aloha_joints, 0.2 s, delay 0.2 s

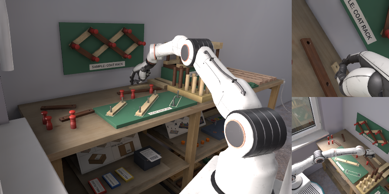R joints 33 57 46 -1 38 -51, 821 -468 40, 5 -35 -94, 100 -5 7, 0, tips 47 110 134, 41 156 172, 8 57 91, -14 53 83, -31 53 77. Torso joints 371. Base. Camera -38 579 444, 59 -74 -34, -77 -63 3
[0.568, 1.002, 0.796, -0.013, 0.656, -0.893, 0.00, 0.047, 0.110, 0.134, 0.041, 0.156, 0.172, 0.008, 0.057, 0.091, -0.014, 0.053, 0.083, -0.031, 0.053, 0.077, 0.371, 0.000, 0.000, 0.000]

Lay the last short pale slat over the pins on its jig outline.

[0.568, 1.010, 0.803, -0.004, 0.640, -0.893, 0.00, 0.046, 0.110, 0.134, 0.041, 0.155, 0.172, 0.008, 0.057, 0.090, -0.014, 0.053, 0.083, -0.030, 0.053, 0.077, 0.371, 0.000, 0.000, 0.000]
